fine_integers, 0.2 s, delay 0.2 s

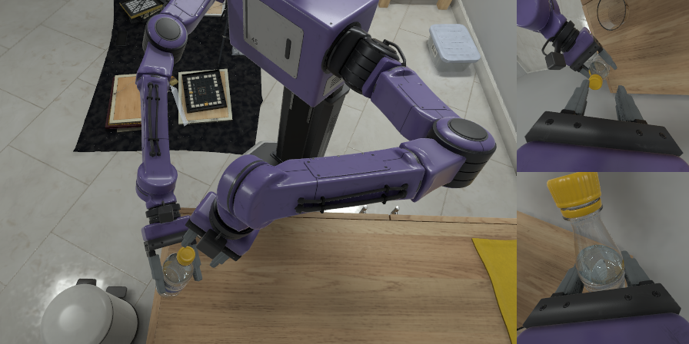R 647 276 150, 42 83 -36, 89 -31 33, 65. L 584 299 284, 35 -22 -91, -25 91 -32, 49. Camera 640 480 860, -35 -34 -87, -73 69 2
64748,27581,14958,-17116,-15338,-14742,6450,58356,29928,28412,-4415,27540,-4050,4907

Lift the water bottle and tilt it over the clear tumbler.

63985,28253,15098,-16793,-16377,-14960,5895,58274,29891,28468,-4411,27534,-4046,4907
